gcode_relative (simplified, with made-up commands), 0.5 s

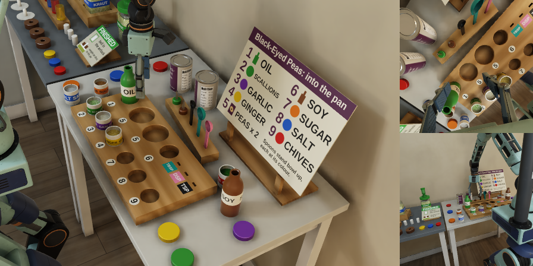R 483 109 148, 0 0 -100, -55 -84 0, 91. Base. Camera 21 -940 951, 41 64 -65, 86 -50 5

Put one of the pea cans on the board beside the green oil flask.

G91 G1 X98.1 Y56.6 Z7.1 A0.2 B0.1 C1.3 S90.8
